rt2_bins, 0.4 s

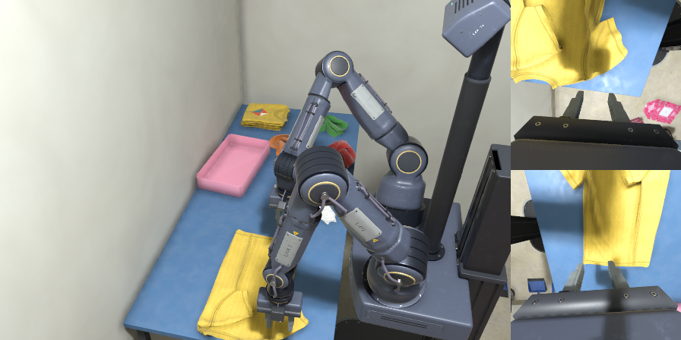R 385 -38 164, 1 0 -100, 100 9 1, 45. L 332 284 102, 0 0 -100, -100 -10 0, 46. Base. Camera 165 978 1159, 24 -76 -60, -96 -28 -3

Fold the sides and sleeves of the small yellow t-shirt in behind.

0 131 126 127 128 128 128 152 131 126 127 128 128 128 149 121 131 131
